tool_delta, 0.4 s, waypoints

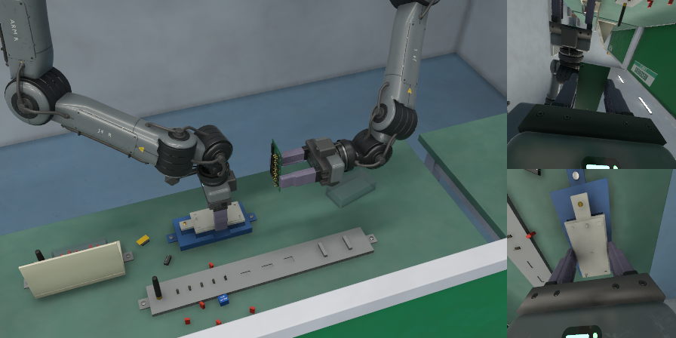R -93 923 791, 0 100 1, -31 -1 95, 59. L 48 769 773, -95 0 -31, 31 0 -95, 49. Base. Camera 969, -1 70 71, 100 1 0

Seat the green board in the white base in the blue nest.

R500499506500500500496 L500500500500500500496 B500500500
